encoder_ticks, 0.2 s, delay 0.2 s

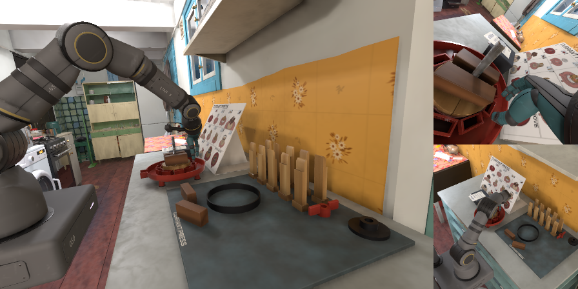R joints -5 40 26 87 21 32 -65, 503 294 82, 0 0 -100, 32 95 0, 36, tips 13 15 105, 17 63 105, 4 64 105. Torso joints 562. Base. Camera 353 -484 282, 29 93 -20, 95 -31 -8
1987,2507,2341,3039,2287,2411,1307,36,13,15,105,17,63,105,4,64,105,562,0,0,2048

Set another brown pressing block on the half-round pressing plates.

2011,2524,2369,3063,2289,2401,1251,36,13,14,105,17,63,105,4,64,105,562,0,0,2048
